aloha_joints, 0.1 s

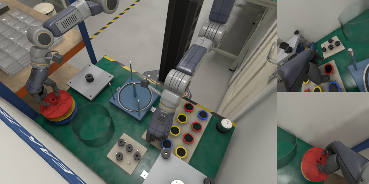R joints 0 47 8 40 10 -51 -8, 702 -179 122, 0 19 -98, 100 1 0, 21, tips 15 22 124, 15 72 125, 6 44 74, -10 40 66, -21 39 60. L joints 11 18 -12 71 -1 -51 10, 571 218 53, 1 -4 -100, -99 -14 0, 35, tips 15 -12 124, 15 -81 125, 6 -44 74, -10 -40 66, -22 -39 60. Torso joints 718. Base. Camera 783 305 691, -44 -32 -84, -56 83 -2
[0.192, 0.311, -0.209, 1.243, -0.011, -0.898, 0.182, 0.36, 0.015, -0.012, 0.124, 0.015, -0.081, 0.125, 0.006, -0.044, 0.074, -0.010, -0.040, 0.066, -0.022, -0.039, 0.060, -0.002, 0.823, 0.135, 0.699, 0.173, -0.896, -0.134, 0.22, 0.015, 0.022, 0.124, 0.015, 0.072, 0.125, 0.006, 0.044, 0.074, -0.010, 0.040, 0.066, -0.021, 0.039, 0.060, 0.718, 0.000, 0.000, 0.000]

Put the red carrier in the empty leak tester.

[0.192, 0.311, -0.209, 1.243, -0.010, -0.899, 0.182, 0.36, 0.015, -0.012, 0.124, 0.015, -0.081, 0.125, 0.006, -0.044, 0.073, -0.010, -0.040, 0.066, -0.021, -0.039, 0.060, -0.002, 0.822, 0.136, 0.684, 0.175, -0.879, -0.137, 0.22, 0.015, 0.022, 0.124, 0.015, 0.073, 0.125, 0.006, 0.043, 0.075, -0.010, 0.040, 0.065, -0.021, 0.040, 0.060, 0.718, 0.000, 0.000, 0.000]
